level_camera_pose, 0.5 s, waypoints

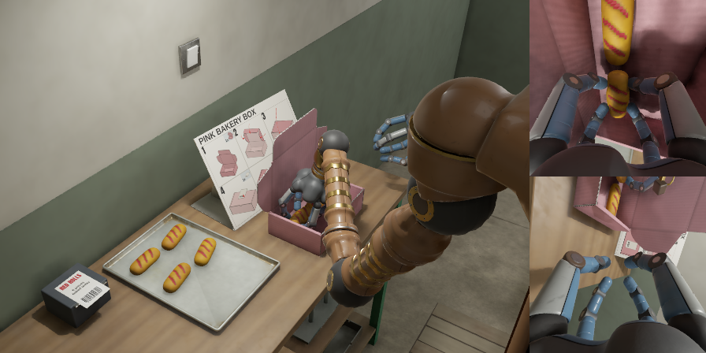R 372 935 1504, -82 56 14, -27 -58 77, 42, tips 0 -31 179, 30 0 179, 0 30 179, -30 0 179. L 110 1055 1312, -27 96 12, 95 24 21, 56, tips 0 37 179, 38 0 179, 0 -38 178, -39 0 179. Base. Camera 1936, 0 57 82, 100 0 0
R593734626418556514473442577042t500500500i500500500m500500500r500500500 L528764578473596512595524521056t500500500i500500500m500500500r500500500 B500500500

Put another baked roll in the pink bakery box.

Rt500500499 L527767578473595513595524521057t500501500i502500500m500498501r499500500
